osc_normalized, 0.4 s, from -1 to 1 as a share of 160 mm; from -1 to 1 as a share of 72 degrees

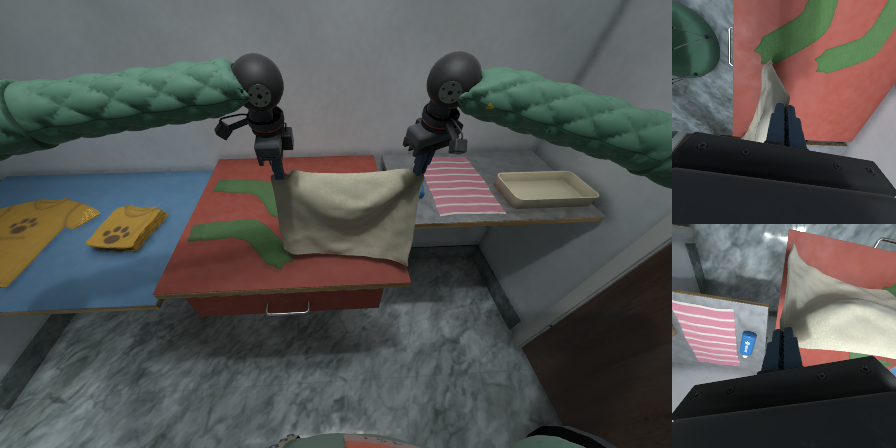R 665 -237 457, 17 0 -98, -37 92 -6, 3. L 666 102 458, 17 -1 -99, 99 0 17, 3. Base. Head -3 45. Camera 144 -5 810, 70 -4 -71, -5 -100 0

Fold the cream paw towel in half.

[0.380, -0.091, -0.226, -0.002, 0.002, 0.000, 0.91, 0.376, -0.066, -0.201, 0.007, -0.002, 0.007, 0.99, 0.000, 0.000, 0.000, 0.000, 0.000]
